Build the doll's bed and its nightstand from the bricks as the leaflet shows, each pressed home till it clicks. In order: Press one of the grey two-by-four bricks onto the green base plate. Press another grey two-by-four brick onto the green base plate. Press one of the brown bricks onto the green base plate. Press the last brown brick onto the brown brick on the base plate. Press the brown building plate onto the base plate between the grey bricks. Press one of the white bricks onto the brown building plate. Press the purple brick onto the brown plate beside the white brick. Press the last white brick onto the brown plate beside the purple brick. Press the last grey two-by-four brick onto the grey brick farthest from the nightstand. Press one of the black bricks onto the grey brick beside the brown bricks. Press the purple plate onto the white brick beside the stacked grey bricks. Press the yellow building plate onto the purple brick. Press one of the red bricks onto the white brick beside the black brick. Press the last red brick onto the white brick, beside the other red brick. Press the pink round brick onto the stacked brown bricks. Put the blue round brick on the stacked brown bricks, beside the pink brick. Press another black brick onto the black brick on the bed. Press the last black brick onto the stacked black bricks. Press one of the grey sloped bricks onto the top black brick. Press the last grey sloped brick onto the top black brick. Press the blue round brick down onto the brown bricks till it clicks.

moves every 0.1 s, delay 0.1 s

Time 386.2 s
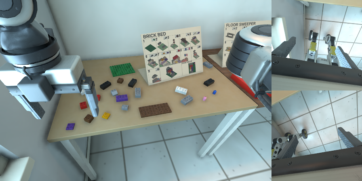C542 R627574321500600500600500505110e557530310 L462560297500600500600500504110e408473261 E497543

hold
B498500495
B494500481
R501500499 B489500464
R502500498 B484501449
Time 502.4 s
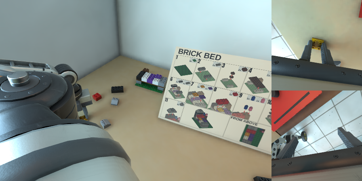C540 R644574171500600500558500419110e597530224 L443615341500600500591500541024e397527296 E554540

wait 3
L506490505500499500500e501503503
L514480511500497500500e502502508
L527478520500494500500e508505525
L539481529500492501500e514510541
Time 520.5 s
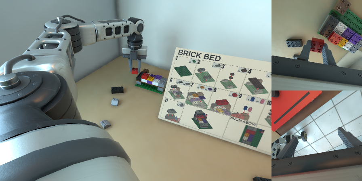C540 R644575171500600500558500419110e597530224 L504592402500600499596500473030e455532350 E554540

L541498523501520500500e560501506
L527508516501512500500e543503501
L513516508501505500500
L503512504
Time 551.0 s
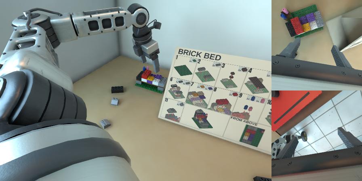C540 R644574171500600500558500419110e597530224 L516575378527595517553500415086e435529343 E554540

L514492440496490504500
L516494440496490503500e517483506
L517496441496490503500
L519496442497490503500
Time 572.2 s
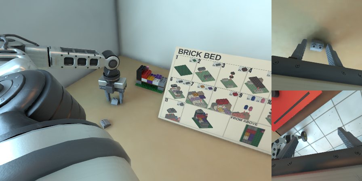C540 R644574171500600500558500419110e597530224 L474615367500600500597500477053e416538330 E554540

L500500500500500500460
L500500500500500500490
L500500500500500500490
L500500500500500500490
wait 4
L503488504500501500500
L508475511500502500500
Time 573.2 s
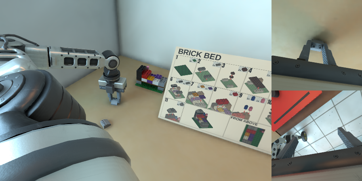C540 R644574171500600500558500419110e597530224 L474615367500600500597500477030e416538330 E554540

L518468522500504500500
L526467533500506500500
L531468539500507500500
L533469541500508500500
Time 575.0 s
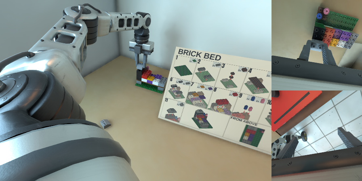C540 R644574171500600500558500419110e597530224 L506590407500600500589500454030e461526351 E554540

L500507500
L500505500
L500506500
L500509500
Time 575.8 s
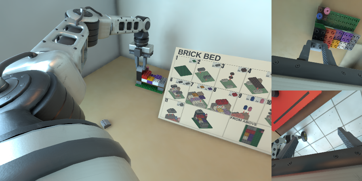C539 R644575171500600500558500419110e597530225 L506593407501600500589499455030e462528352 E554540

L499508501
L499502501
L500500500
L500500500
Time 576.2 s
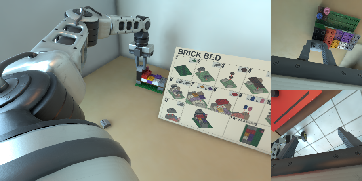C540 R644575171500600500558500419110e597530224 L506593407501600500589499454030e461528351 E554540

hold
hold
L500500500500500501510
L500500500500500501507
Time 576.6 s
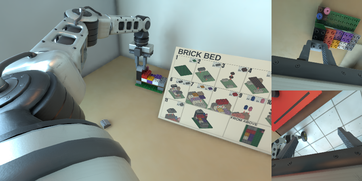C540 R644574171500600500558500419110e597530224 L506593407500600500589500454030e461528351 E554540

hold
hold
L499493499
L498480497
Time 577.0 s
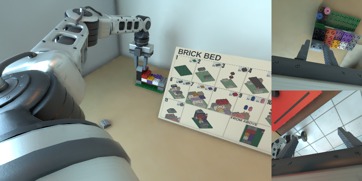C540 R644574171500600500558500419110e597530224 L506593407500600500589500454037e462528351 E554540

L493476486500502499500e478489496
L484485470500504500500
L477496458500506500516
L474503451500508500500
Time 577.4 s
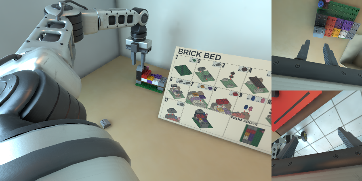C540 R644574171500600500558500419110e597530224 L501585398500600500587500451043e452524349 E554540

L472508447499509500500
L471512445499510500500
L471515445499510500500
L471517445499510501500
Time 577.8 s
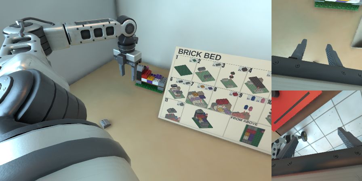C540 R644574171500600500558500419110e597530224 L489589375500600501579500439053e429533340 E554540

L471518446499511501500e464525465
L471519447499511500500e466525460
L472520448499510500500e468520457
L473522450499509501500e471513456
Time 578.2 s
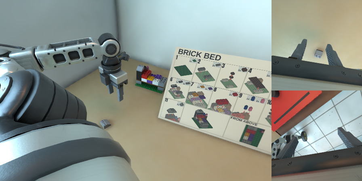C540 R644574171500600500558500419110e597530224 L477597352501600501569500427053e412544324 E554540

L477522456499507500500e477508458
L483520468499505500500e484502468
L489517479e491502479
L495510490500502500500e497501490
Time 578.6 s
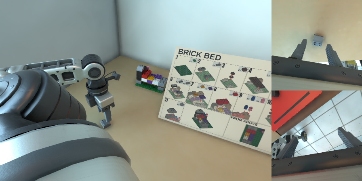C540 R644574171500600500558500419110e597530224 L468606335500600500562500421053e402547307 E554540

L499503497500501500500
hold
hold
L500507501
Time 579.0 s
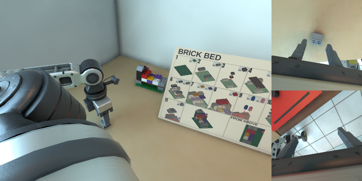C540 R644574171500600500558500419110e597530224 L467607333500600500561500421053e401548304 E554540

L500513501
L500516501
L500515500
L499511500
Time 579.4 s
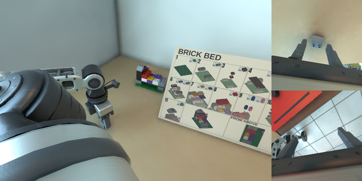C540 R644574171500600500558500419110e597530224 L467613334500600500561500421053e401547305 E554540

L500506500e500503499
L500503500
hold
hold
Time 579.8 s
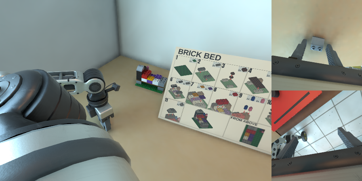C540 R644574171500600500558500419110e597530224 L467615333500600500561500421053e402548306 E554540

L500500500500500500460
L500500500500500500460
L500500500500500500460
L500500500500500500490
L500500500500500500490
L500500500500500500490
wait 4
L503489506
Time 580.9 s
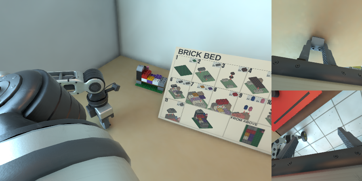C540 R644574171500600500558500419110e597530224 L467615333500600500561500421030e402548306 E554540

L507477514500498500500
L514473527500496500500e513500525
L520473538500494500500e520498536
L524473545500493500500e525491542
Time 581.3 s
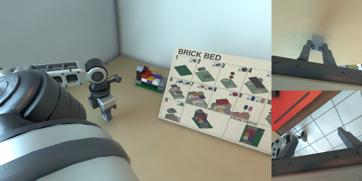C540 R644574171500600500558500419110e597530224 L472606342500600500564500423030e407547316 E554540

L526474548500492500500e528485542
L526476549500492500500e532482540
L526477550501491500500
L526479550501491500500
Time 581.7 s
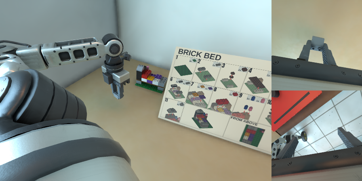C540 R644574171500600500558500419110e597530224 L483595363500600499573500431030e420539333 E554540

L526479550501491500500
L526480550501491500500
L527482551501491500500
L527484551501492500500
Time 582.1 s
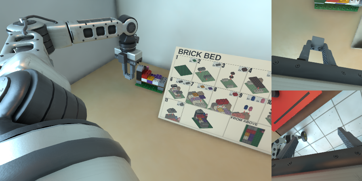C540 R644574171500600500558500419110e597530224 L493587382500600499581500441030e433530342 E554540

L526486551501492500500e556478517
L523492545501493500500
L519496539501495500500
L514505530501497500500
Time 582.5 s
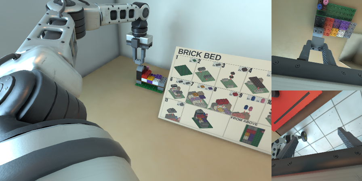C540 R644574171500600500558500419110e597530224 L504580403500600499587500451030e457522350 E554540

L508515518501498500500
L503518509
L499511503
hold
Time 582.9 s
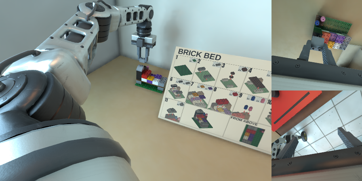C540 R644574171500600500558500419110e597530224 L509585412500600500589500454030e471525351 E554540

L499500500
hold
hold
L500505500
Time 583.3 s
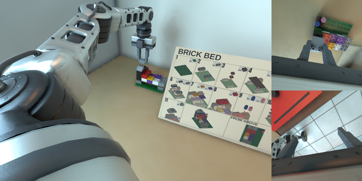C540 R644574171500600500558500419110e597530224 L509586412500600500589500454030e471525351 E554540

L500510500
L500512500500499500500
L500512500
L500508499
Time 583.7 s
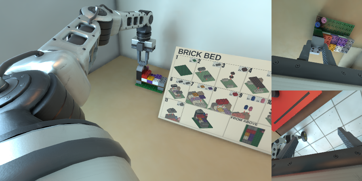C540 R644574171500600500558500419110e597530224 L509590412500600500589500455030e471527351 E554540

L499505498
L499504499
L499504500
L500505500
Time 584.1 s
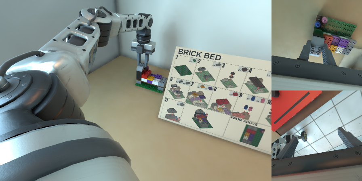C540 R644574171500600500558500419110e597530224 L509592412500600500589500455030e470528351 E554540

L500508500
L500513500
L500515500
L499515500
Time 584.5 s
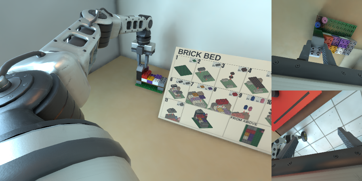C539 R644574171500600500558500419110e597530225 L509593412500600501589500455030e471528352 E554540

hold
L499508500
L500502500
L500501500
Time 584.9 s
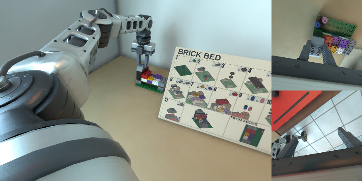C540 R644574171500600500558500419110e597530225 L509593412500600501589500455030e471528352 E554540

hold
hold
L500501500500500500510
L500501500500500500507
hold
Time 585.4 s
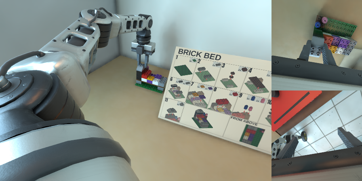C540 R644574171500600500558500419110e597530224 L509593412500600500589500455040e470528351 E554540

hold
L500498500
L500488500
L498476500e498487500
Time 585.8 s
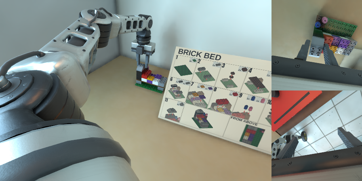C540 R644574171500600500558500419110e597530224 L509593412500600500589500455037e470528351 E554540

L489467502
L479464504
L466468506
L457475508499500500540
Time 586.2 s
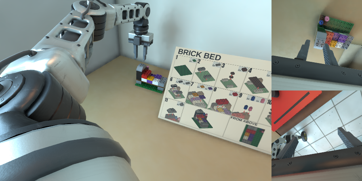C540 R644574171500600500558500419110e597530224 L504580413500600501589500455037e466523351 E554540

L455483509499500500540
L459488509500500500540
L468492507500500500536
L477496504500500501500
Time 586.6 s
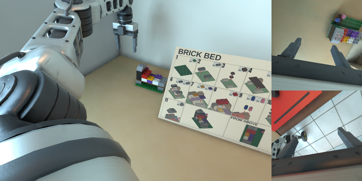C540 R644574171500600500558500419110e597530224 L484571417501600500589499455097e457521350 E554540

L488498502
hold
hold
hold
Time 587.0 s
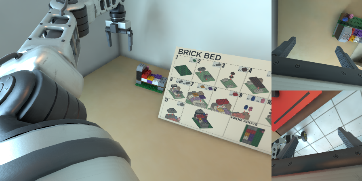C540 R644574171500600500558500419110e597530224 L479570418500600500589500455109e456521349 E554540

L512494503502504499460
L525489505505508497460
L541497508507512496460e514496500
L552510510509516494460e518500502
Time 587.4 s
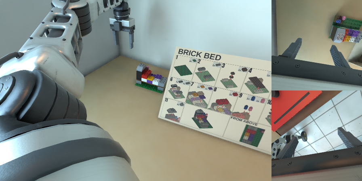C540 R644574171500600500558500419110e597530224 L486567419503600505585500448069e458520350 E554540

L554525510510520492460e513508503
L548536509510521491460
L537544507509519490471
L526547505507516491500
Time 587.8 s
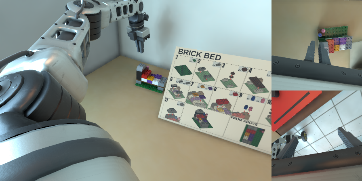C540 R644574171500600500558500419110e597530224 L509579423517597516566500425000e464523351 E554540

L514541503505511493500
L506530501503507495500
L501516500502504498500
hold
